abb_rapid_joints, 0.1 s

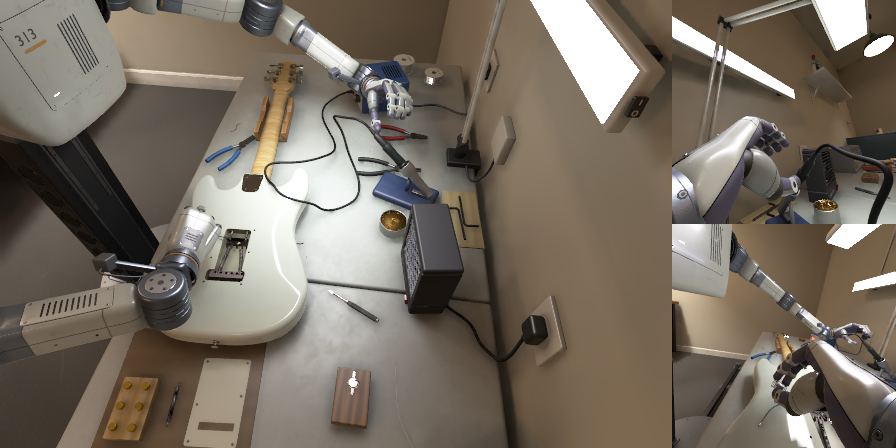R joints 43 55 -63 97 139 -70 -65, 382 -131 109, -49 49 -72, 11 86 50, 9, tips 16 33 124, 25 57 125, 6 57 125, -10 43 55, -22 42 51. L joints 62 43 -90 46 32 65 75, 688 247 164, 31 -90 -31, -51 12 -85, 46, tips 15 -16 125, 21 -77 125, 4 -78 125, -12 -78 121, -28 -79 109. Torso joints 641. Base. Camera 806 -482 716, -19 58 -79, 95 31 0
T_ROB_R: MoveAbsJ [42.9,54.6,-62.7,96.9,139.5,-69.7,-64.9], vmax, fine, tool0;
T_ROB_R: g_MoveTo 8.5;
T_ROB_R: Set_thumb [15.9,33.2,124.0];
T_ROB_R: Set_index [24.7,56.9,125.5];
T_ROB_R: Set_middle [6.2,56.6,124.9];
T_ROB_R: Set_ring [-10.0,42.9,55.5];
T_ROB_R: Set_little [-22.0,42.1,50.5];
T_ROB_L: MoveAbsJ [62.2,42.6,-89.8,46.0,32.5,65.4,75.1], vmax, fine, tool0;
T_ROB_L: g_MoveTo 45.9;
T_ROB_L: Set_thumb [14.8,-16.4,124.6];
T_ROB_L: Set_index [21.1,-77.2,125.5];
T_ROB_L: Set_middle [4.3,-77.5,125.1];
T_ROB_L: Set_ring [-12.3,-77.7,121.4];
T_ROB_L: Set_little [-28.0,-79.3,109.4];
Set_torso [640.7];
Set_base [0.0,0.0,0.0];

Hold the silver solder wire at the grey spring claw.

T_ROB_R: MoveAbsJ [43.0,54.5,-62.7,96.8,139.4,-69.6,-64.8], vmax, fine, tool0;
T_ROB_R: g_MoveTo 0.0;
T_ROB_R: Set_thumb [17.2,44.5,120.9];
T_ROB_R: Set_index [23.3,52.0,123.7];
T_ROB_R: Set_middle [5.8,51.0,122.2];
T_ROB_R: Set_ring [-10.2,42.7,55.6];
T_ROB_R: Set_little [-21.4,41.7,50.9];
T_ROB_L: MoveAbsJ [62.1,42.4,-89.8,45.5,32.5,65.7,75.2], vmax, fine, tool0;
T_ROB_L: g_MoveTo 46.3;
T_ROB_L: Set_thumb [15.1,-16.5,124.8];
T_ROB_L: Set_index [21.7,-77.0,125.6];
T_ROB_L: Set_middle [4.9,-77.2,125.4];
T_ROB_L: Set_little [-27.9,-79.4,109.4];
Set_base [0.0,-0.1,0.0];
